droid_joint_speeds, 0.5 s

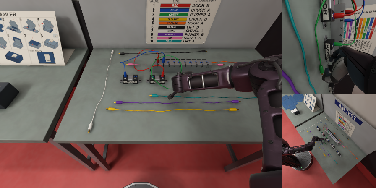R joints 94 32 -131 89 34 -69 65, 600 -255 34, 9 -69 -72, 99 13 0, 14, tips 14 21 90, 14 58 91, 6 37 62, -8 34 56, -18 33 50. Torso joints 679. Base. Head 0 50. Camera 129 -2 536, 64 0 -77, 0 -100 0

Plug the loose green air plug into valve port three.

[-0.22, 0.14, 0.18, -0.13, -0.20, 0.10, -0.12, 0.83, 0.000, 0.000, 0.000, 0.000, 0.000, 0.000, 0.000, 0.000, 0.000, 0.000, 0.000, 0.000, 0.000, 0.000, 0.000, -0.004, 0.000, 0.000, 0.000, 0.00, 0.00]
